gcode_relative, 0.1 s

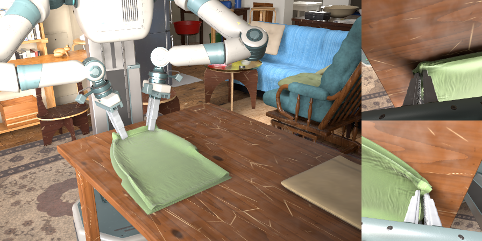R 364 -82 20, 1 29 -96, -97 -22 -7, 10. L 339 30 20, 13 -26 -96, 97 21 7, 7. Base. Camera 1606 -338 567, -87 33 -37, 37 93 -3

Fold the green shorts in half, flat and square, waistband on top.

T1 G91 G1 X0.9 Y0.3 Z0.1 A0.0 B0.0 C0.0 S6.8
T2 G91 G1 X1.1 Y0.4 Z0.0 A0.0 B0.0 C0.0 S5.1
